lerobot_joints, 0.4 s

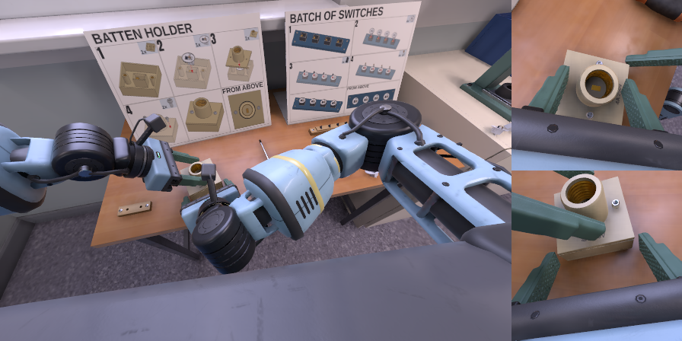R joints 114 4 -104 123 -157 93 100, 430 88 26, 71 28 -65, 37 -93 -1, 95. L joints 125 56 -103 124 -97 37 2, 480 107 54, 23 -64 -74, -93 -37 3, 64. Torso joints 269. Camera 224 -9 425, 54 -7 -84, -13 -99 0
{"right_j1.pos": 113.9, "right_j2.pos": 4.4, "right_j3.pos": -103.7, "right_j4.pos": 122.5, "right_j5.pos": -156.8, "right_j6.pos": 92.8, "right_j7.pos": 100.5, "right_grip.pos": 87, "left_j1.pos": 125.3, "left_j2.pos": 55.8, "left_j3.pos": -102.8, "left_j4.pos": 124.4, "left_j5.pos": -96.6, "left_j6.pos": 36.8, "left_j7.pos": 1.6, "left_grip.pos": 58, "t1.pos": 268.9}

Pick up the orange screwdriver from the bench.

{"right_j1.pos": 123.4, "right_j2.pos": 6.2, "right_j3.pos": -98.7, "right_j4.pos": 128.0, "right_j5.pos": -143.7, "right_j6.pos": 93.3, "right_j7.pos": 93.1, "right_grip.pos": 83, "left_j1.pos": 128.7, "left_j2.pos": 58.2, "left_j3.pos": -100.8, "left_j4.pos": 126.0, "left_j5.pos": -90.4, "left_j6.pos": 39.9, "left_j7.pos": -1.5, "left_grip.pos": 58, "t1.pos": 268.9}
